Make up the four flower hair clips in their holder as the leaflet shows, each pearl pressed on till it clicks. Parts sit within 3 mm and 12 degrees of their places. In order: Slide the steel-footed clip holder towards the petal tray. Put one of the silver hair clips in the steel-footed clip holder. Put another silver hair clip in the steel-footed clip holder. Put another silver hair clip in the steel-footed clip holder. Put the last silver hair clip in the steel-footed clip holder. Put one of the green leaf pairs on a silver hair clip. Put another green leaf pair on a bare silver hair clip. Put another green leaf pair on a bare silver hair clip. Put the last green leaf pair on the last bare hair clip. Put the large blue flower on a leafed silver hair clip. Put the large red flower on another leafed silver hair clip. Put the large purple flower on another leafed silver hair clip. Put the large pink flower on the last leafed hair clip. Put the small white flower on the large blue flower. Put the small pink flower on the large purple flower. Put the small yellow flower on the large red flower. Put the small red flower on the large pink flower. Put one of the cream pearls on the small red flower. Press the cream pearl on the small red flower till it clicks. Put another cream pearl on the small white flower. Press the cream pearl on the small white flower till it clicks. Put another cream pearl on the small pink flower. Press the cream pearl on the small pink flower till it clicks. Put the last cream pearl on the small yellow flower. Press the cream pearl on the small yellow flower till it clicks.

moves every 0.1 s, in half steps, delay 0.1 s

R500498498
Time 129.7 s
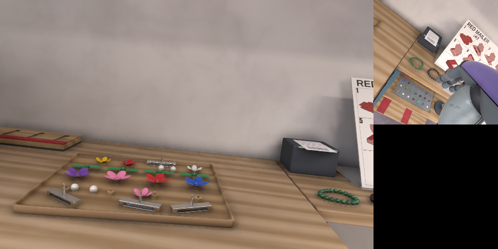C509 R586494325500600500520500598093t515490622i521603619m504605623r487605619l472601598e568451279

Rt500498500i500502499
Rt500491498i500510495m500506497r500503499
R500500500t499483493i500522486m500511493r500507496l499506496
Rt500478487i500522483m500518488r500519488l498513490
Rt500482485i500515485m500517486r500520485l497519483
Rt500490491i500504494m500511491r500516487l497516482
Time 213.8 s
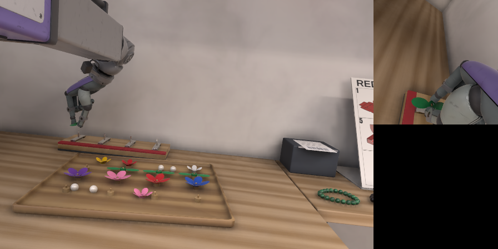C509 R429536446500600500410500544000t515539622i516561622m507533573r492529566l483531559e455485412

B520507500
B521508500
B512504500
hold
R503492492500500500500
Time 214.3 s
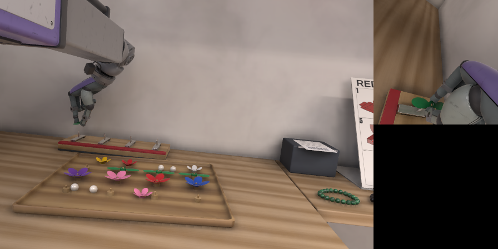C509 R428537455500600500410500545000t515539622i516561622m507533573r492529566l483531559e454485420

hold
hold
hold
hold
hold
R500514496500502500500
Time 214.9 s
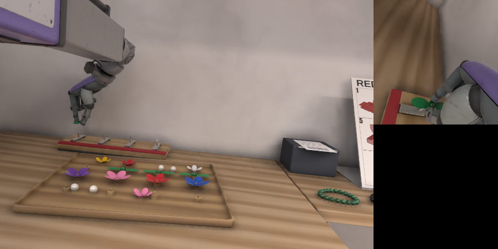C509 R428536454500600500410500545000t515539622i516561622m507533573r492529566l483531559e454485420

R500530496500504500500
R500532496t502509497i500495499r499500498
R502518496
R502512496
R502512498
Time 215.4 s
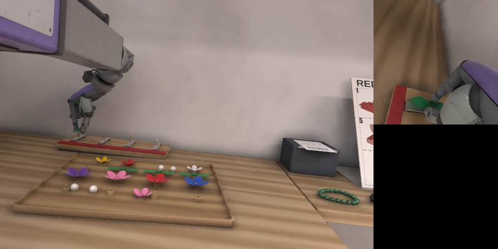C509 R428542454500600500411500546000t516539622i516562622m507533573r492529566l483531559e454489419

R500514498
R500510498
R500506498
Rt501506498i501496499
Rt500502499i500499500r500500499
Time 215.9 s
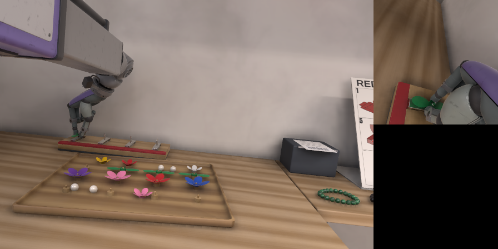C509 R428545454500600500411500546000t516539622i516562622m507533573r492529566l483531559e454492419

Rt500499500i500499500r501500500l501500500
Ri500499500r499500500l499500500
Rt500499500i499500500r499500500l499500500
Rt500499500i500501500l500500501
Rt500497500i499503501l501500500
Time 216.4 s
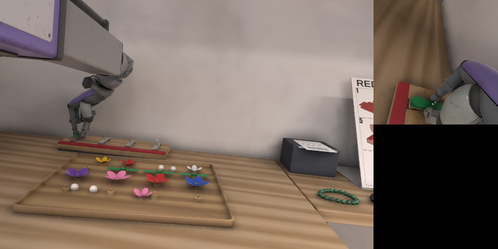C509 R428545454500600500411500546000t516537622i516563622m507533573r491529566l482531558e454493419

Rt500491500i499506501m500501503r500500503l501501502
Rt500488500i500509501l501499505
Ri500506500m500500507r500501503l500500505
Rt499495500i500502500m500501506r500501503l500500506
Ri500499500r500501503l501500505
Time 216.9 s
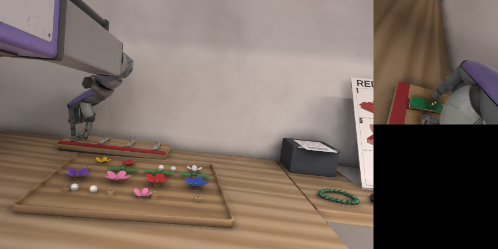C509 R428545454500600500411500546012t516526622i515572623m507534579r492530571l482530563e454492419

Rm500501503r500501503l501500505
Rm500501503r500501503l500501502
Rm499501503r500501503l500501502
Rm499502504l500501502
Rr500500502l500501502
Rl500501502
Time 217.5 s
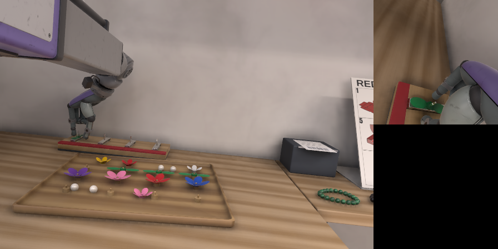C509 R428545454500600500411500546013t515525622i515571623m506535584r492531576l482531568e454492419

Rm500500501
hold
R502496496
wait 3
R500488498
R502478496
R511466491500504500500
R521458486500510500500t500502500i500495500
